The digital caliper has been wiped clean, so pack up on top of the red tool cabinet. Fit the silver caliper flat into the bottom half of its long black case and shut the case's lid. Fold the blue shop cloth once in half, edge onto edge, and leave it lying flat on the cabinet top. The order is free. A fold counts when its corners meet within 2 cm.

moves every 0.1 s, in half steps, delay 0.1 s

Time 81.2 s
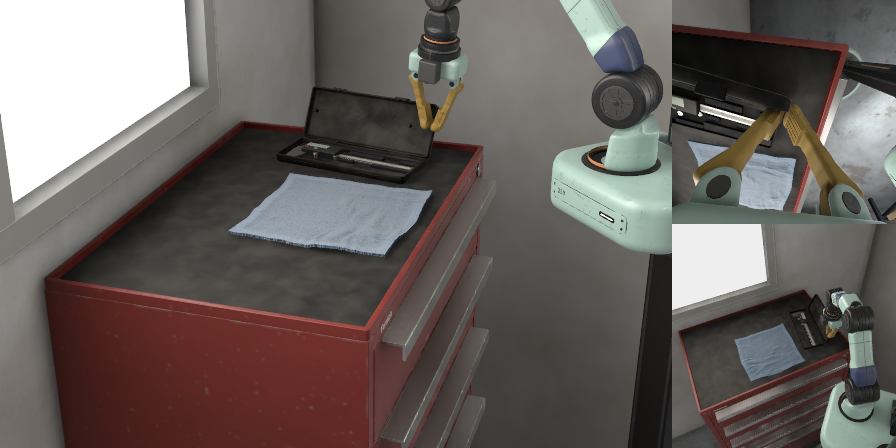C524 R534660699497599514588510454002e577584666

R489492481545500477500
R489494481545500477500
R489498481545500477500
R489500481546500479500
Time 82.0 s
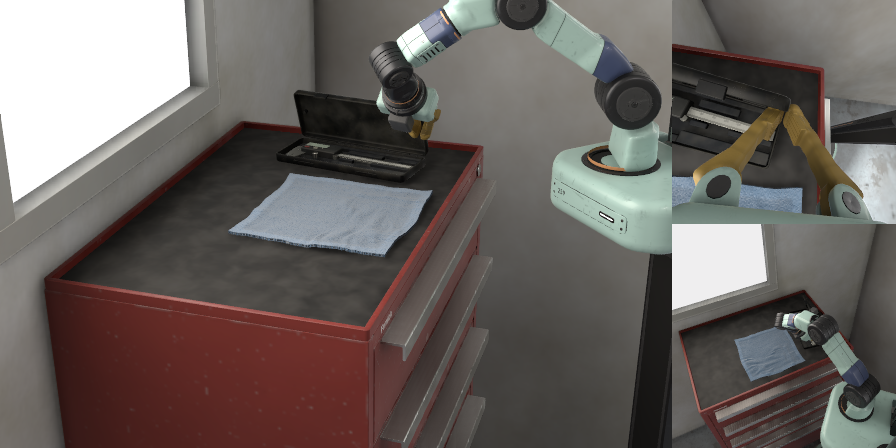C524 R529659689527563573592507460002e558597648

R497504491523500487500
R497504492518500491510
R499502496511500494500
R499500498
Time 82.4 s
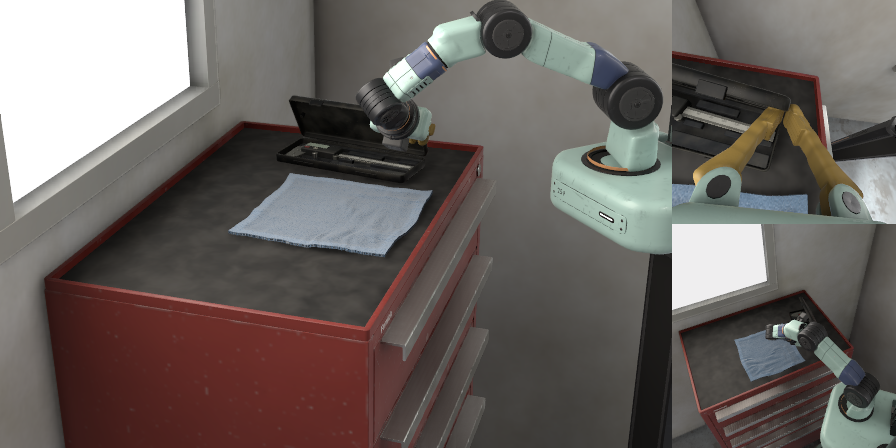C524 R528660688531550581592506461002e554604645

hold
hold
hold
hold
R496502495497500503500
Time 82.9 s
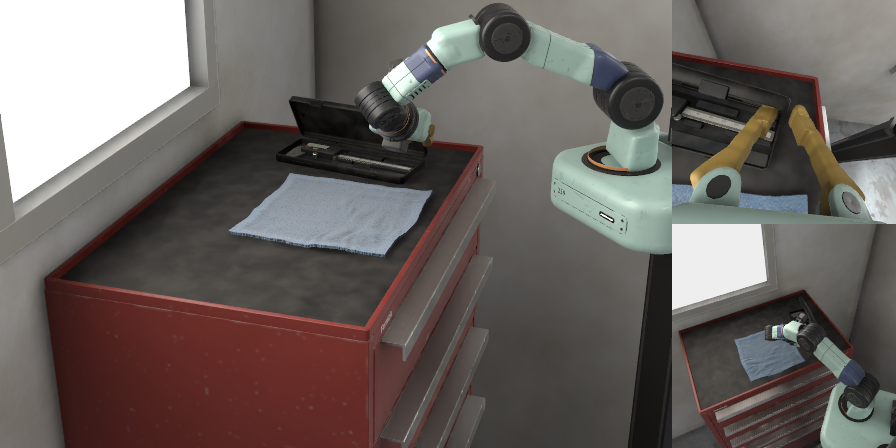C524 R528659688532550581592505461016e554605645

R493504488493500505500
R489506481489500506500
R487508475488500507500
R485514469486500507500
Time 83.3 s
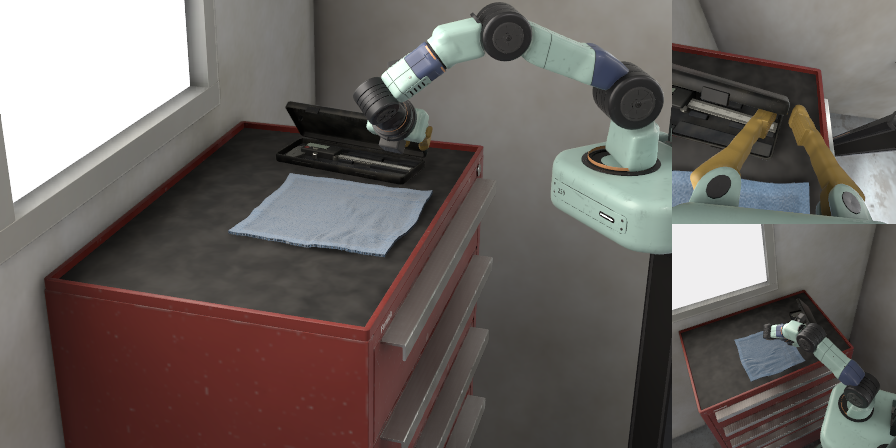C524 R526661684530556577592506460016e554605644

R484518468484500508500
R481524466478500510500
R481528466473500514500
R482528468475500513500
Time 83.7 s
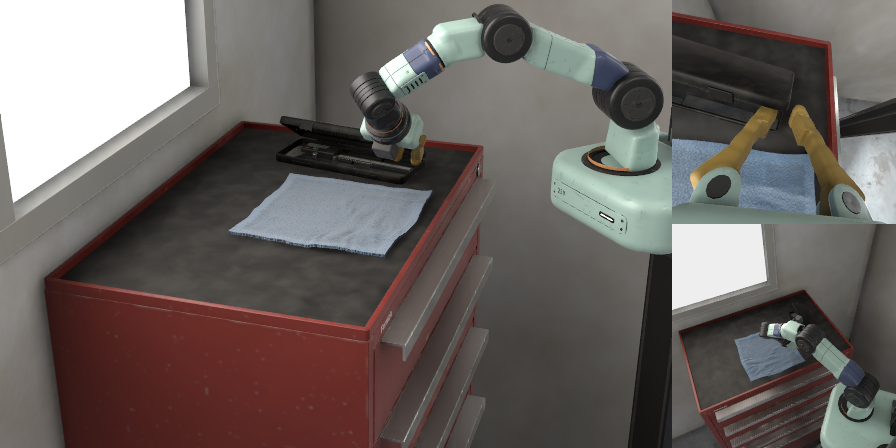C524 R522666676525570567591507459016e554604643

R485526469479500512500
R486522473482500509500
R487514477486500507500
R488508479488500507500
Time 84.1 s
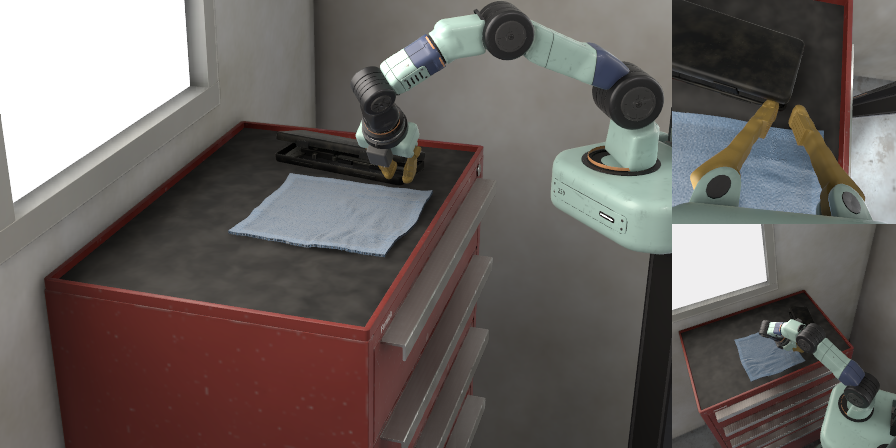C524 R519670671519579558591508458016e554604643

R489504481489498506500
R491498482491500505500
R493490486491500505500
R495474493488500507500
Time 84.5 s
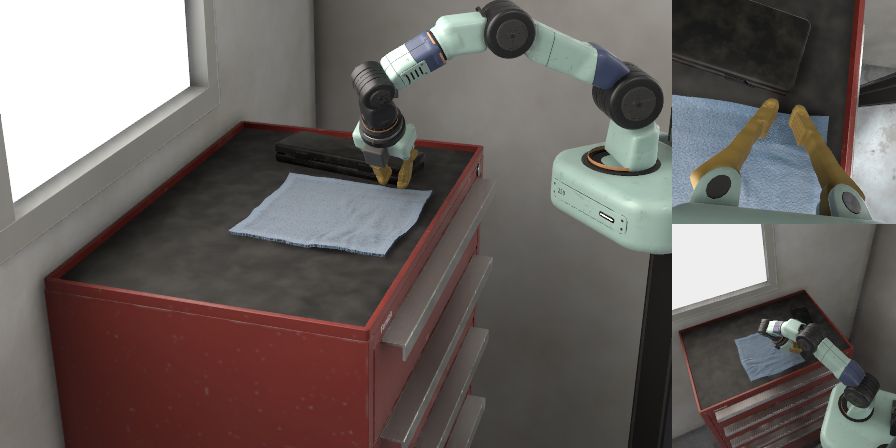C524 R517670667516584552590509458016e555603643

R501460502486500507500
R507458512482500509500
R510466522480500509484
R500480528483502506500
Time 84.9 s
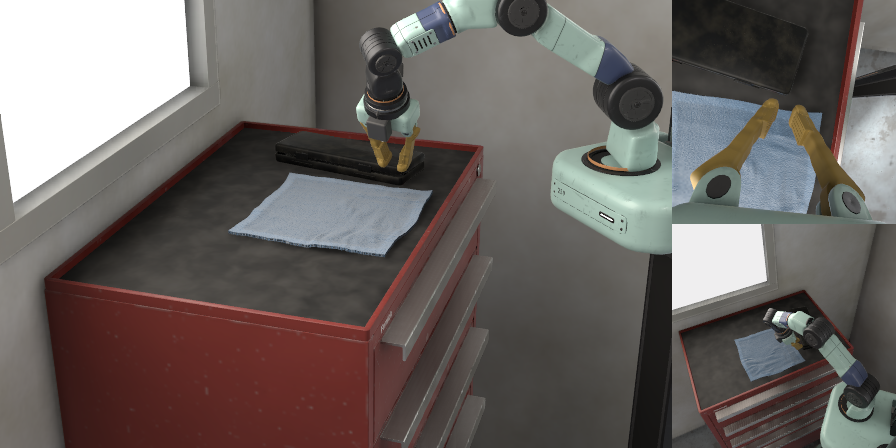C524 R518663668510590542590510457016e559596646

R484496531486502503500
R470506545481502501500
R459508556475504503500
R464504552478504504500
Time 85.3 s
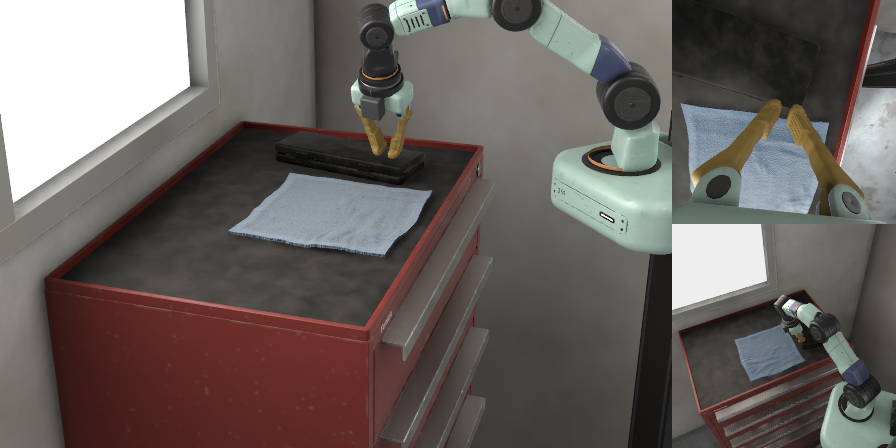C524 R514662676509595528589505454001e559596653

R475502537486502503500
R487502517494500500500
hold
hold
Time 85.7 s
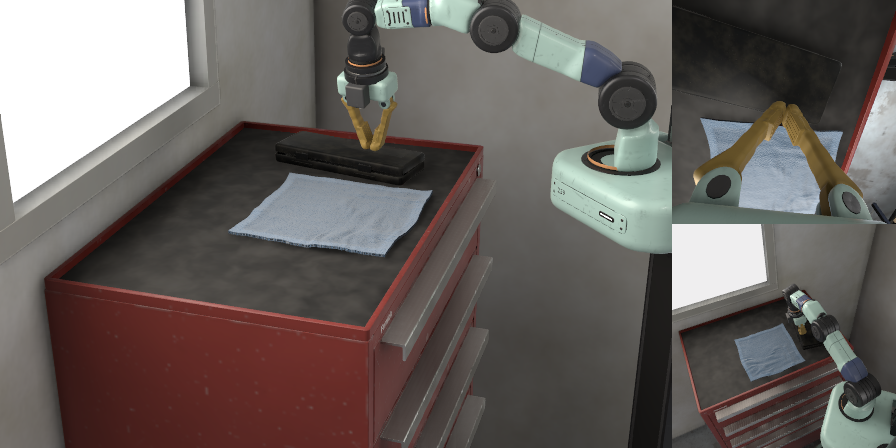C524 R509662683509598519588501453000e554607661

hold
R500510500500502500500
R501520497500504500500
R501524497
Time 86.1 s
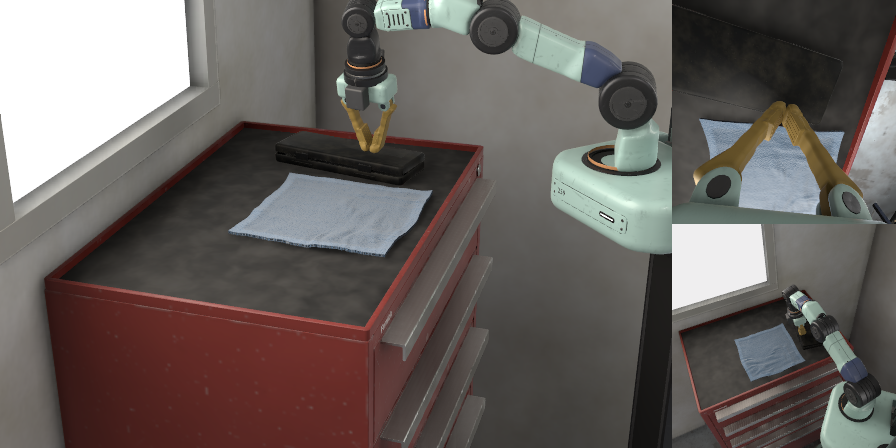C524 R509664683509598519588501452000e554607661

R500522500
R500520500
R500518500
R500524500
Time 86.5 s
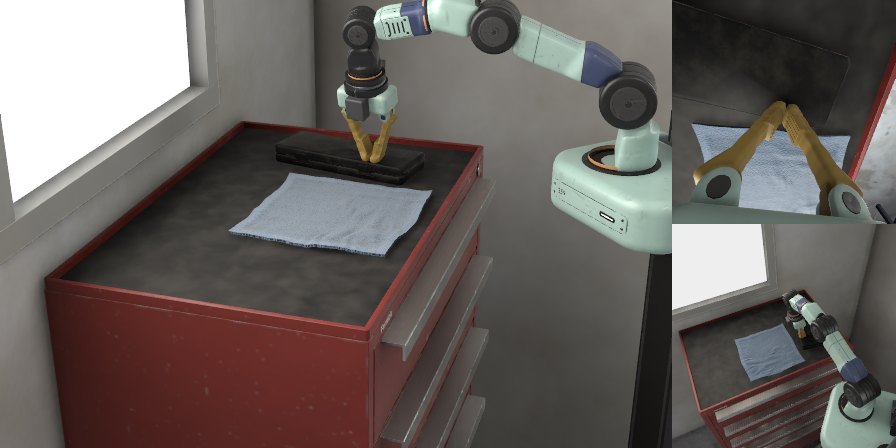C524 R509668682508598519587502451000e554607660

R500530500
R498532501
R498538501
hold
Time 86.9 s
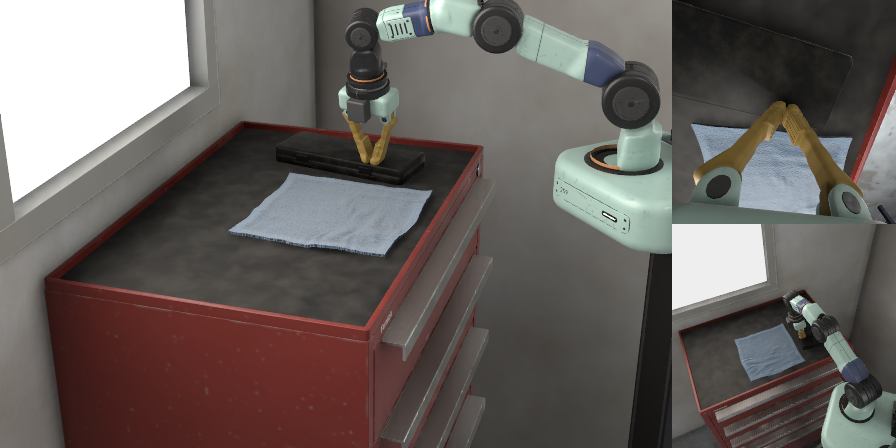C524 R509668682507598519587503451000e554607660

hold
R498522501500502496500
R500504500500500496530
R502478495499496496500
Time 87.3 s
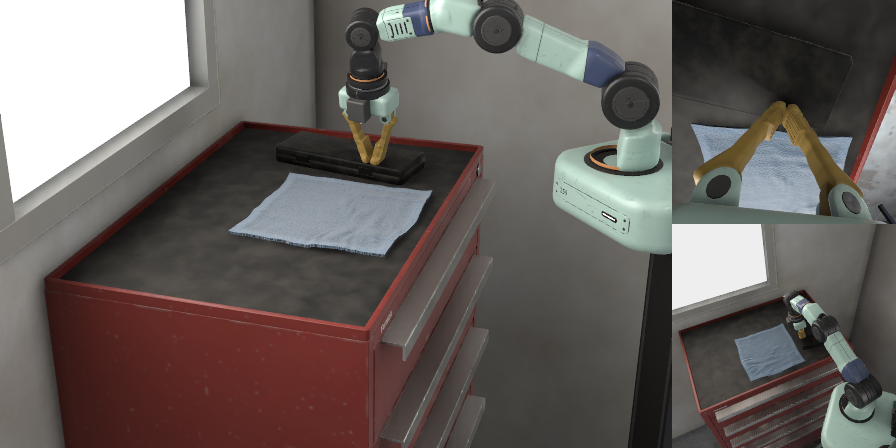C524 R509668682508598519587502451000e554606660

R507456489497488499500
R522458473494468500500
R535480455489448500500
R538494448487438499500
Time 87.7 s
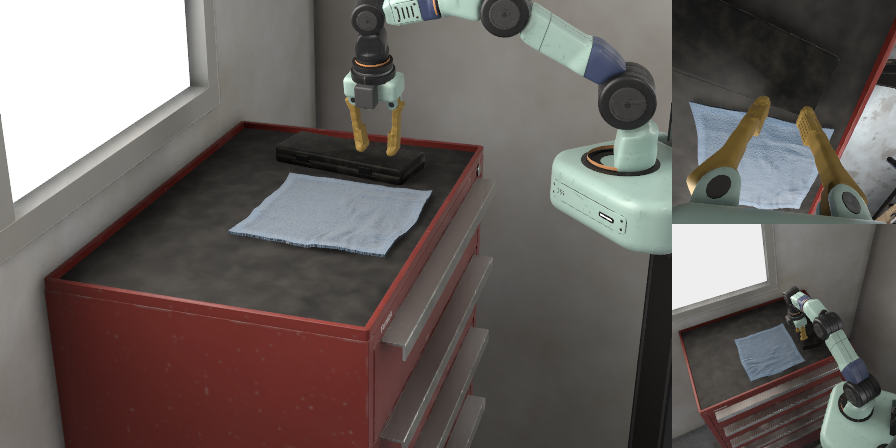C524 R512661678505599516594500466036e557600659

R538500448484438497500
R538502448484438497500
R539502449485438499500
R538506452487444499500
